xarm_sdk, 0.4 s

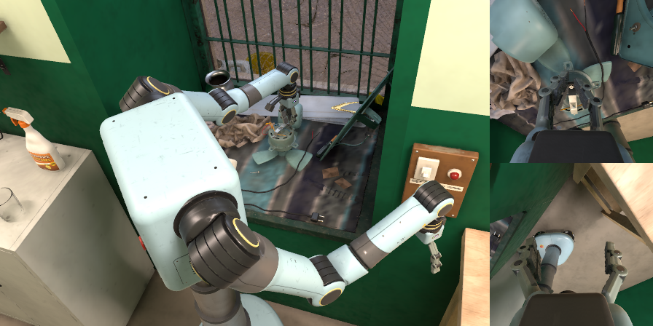R 517 -241 248, 0 0 -100, 0 -100 0, 104. L 536 493 137, 1 0 -100, 21 -98 0, 10. Camera -49 -677 1342, 21 65 -73, 90 -43 -12
right.set_servo_cartesian([516.7, -241.1, 248.0, 180.0, 0.0, 0.0])
right.set_gripper_position(850)
left.set_servo_cartesian([535.7, 492.8, 136.6, -179.8, -0.5, 12.0])
left.set_gripper_position(84)

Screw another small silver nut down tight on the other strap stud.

right.set_servo_cartesian([516.4, -240.9, 248.2, 180.0, 0.0, 0.0])
left.set_servo_cartesian([534.5, 486.2, 137.1, -179.9, -0.6, -25.9])
left.set_gripper_position(74)
